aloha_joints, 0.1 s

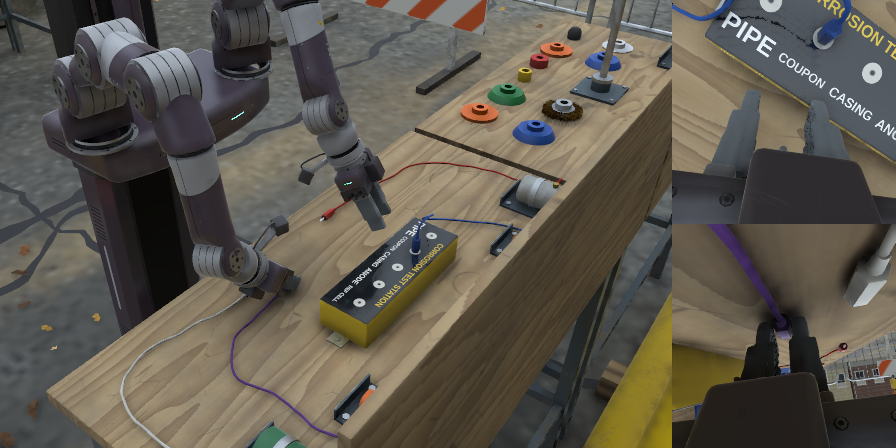R joints 12 53 23 91 66 49 17, 437 -111 21, 0 71 -71, -100 -1 0, 13. L joints -25 28 35 86 -59 24 102, 520 57 106, 42 18 -89, 40 -92 0, 37. Torso joints 771. Base. Camera 1085 -812 863, -49 63 -60, 79 61 0
[-0.441, 0.483, 0.605, 1.503, -1.037, 0.410, 1.788, 0.40, 0.207, 0.922, 0.400, 1.589, 1.153, 0.856, 0.298, 0.14, 0.771, 0.000, 0.000, 0.000]

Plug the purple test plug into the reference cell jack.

[-0.423, 0.539, 0.439, 1.590, -0.663, 0.461, 1.535, 0.40, 0.183, 0.878, 0.357, 1.605, 1.038, 0.866, 0.381, 0.00, 0.771, 0.000, 0.000, 0.000]
